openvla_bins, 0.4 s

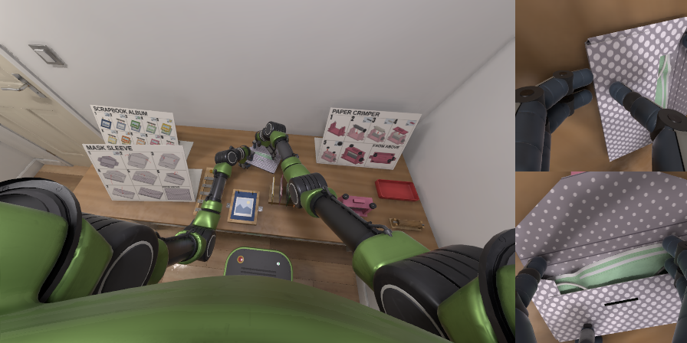R 36 -118 1000, 6 45 89, 83 47 -30, 116, tips 0 -64 146, 12 66 147, -12 71 145. L -47 -54 958, 20 26 94, 60 -79 9, 16, tips 0 17 146, 12 -16 146, -12 -16 147. Base. Head 6 60. Camera 826, 0 -50 -87

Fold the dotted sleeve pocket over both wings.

127 128 128 128 128 128 238 128 126 128 128 128 128 128 124 129 128 128 128 128 128 128 27 128 128 128 128 128 128 128 128 128 128 128 128 128 128
